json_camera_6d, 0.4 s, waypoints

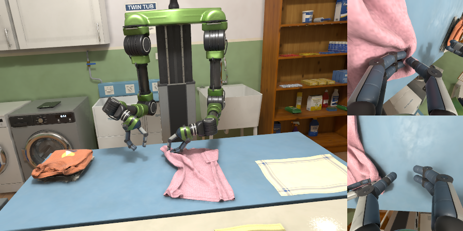R -173 149 1229, 29 95 10, -94 27 21, 35, tips 0 -27 146, 12 25 147, -12 26 147. L -15 179 1276, -64 74 18, -76 -60 -26, 0, tips 0 8 145, 12 -6 146, -12 -5 146. Base. Camera 1458, -6 -95 -31
{"right": {"position": [-0.173, 0.149, 1.229], "rotation": [-0.171, 0.152, -0.973, -0.941, 0.267, 0.207], "gripper": 0.035, "thumb": [0.000, -0.027, 0.146], "index": [0.012, 0.025, 0.147], "middle": [-0.012, 0.026, 0.147]}, "left": {"position": [-0.015, 0.179, 1.276], "rotation": [0.081, 0.304, -0.949, -0.760, -0.597, -0.256], "gripper": 0.000, "thumb": [0.000, 0.008, 0.145], "index": [0.012, -0.006, 0.146], "middle": [-0.012, -0.005, 0.146]}, "base": [0.000, 0.000, 0.000]}

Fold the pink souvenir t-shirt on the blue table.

{"right": {"position": [-0.181, 0.156, 1.231], "rotation": [-0.151, 0.171, -0.974, -0.984, 0.068, 0.164], "gripper": 0.035, "thumb": [0.000, -0.027, 0.146], "index": [0.012, 0.025, 0.147], "middle": [-0.012, 0.025, 0.147]}, "left": {"position": [-0.034, 0.188, 1.281], "rotation": [0.086, 0.304, -0.949, -0.871, -0.439, -0.220], "gripper": 0.000, "thumb": [0.000, -0.018, 0.129], "index": [0.012, 0.013, 0.136], "middle": [-0.012, 0.016, 0.135]}, "base": [0.000, 0.000, 0.000]}
